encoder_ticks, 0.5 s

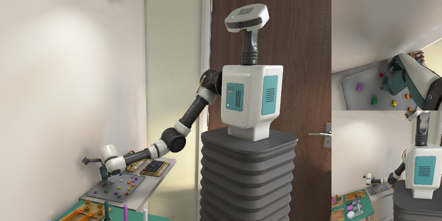R joints 26 15 54 -26 -86 100, 453 -483 840, -2 -4 -100, -25 -97 4, 11, tips 18 29 106, 18 66 108, 7 44 74, -10 40 66, -22 39 59. Torso joints 453. Base. Camera 883 671 1445, -56 -80 -19, -82 57 0
2346,2219,2657,1756,1064,3184,11,18,29,106,18,66,108,7,44,74,-10,40,66,-22,39,59,453,0,0,2048

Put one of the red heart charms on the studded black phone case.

2373,2211,2601,1744,1094,3198,11,18,28,106,18,66,108,7,44,74,-10,40,65,-22,39,60,453,0,0,2048
